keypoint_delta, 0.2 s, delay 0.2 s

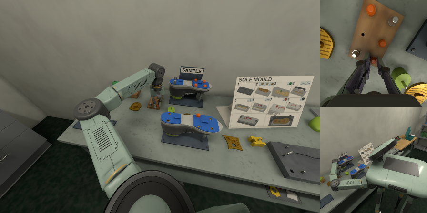R -21 515 538, -1 100 -1, 98 1 21, 17. Base. Head -12 45. Camera 1351, 0 71 71, 100 0 0

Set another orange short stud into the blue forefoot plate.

R500491500517501504483501496 B500500500 E499500
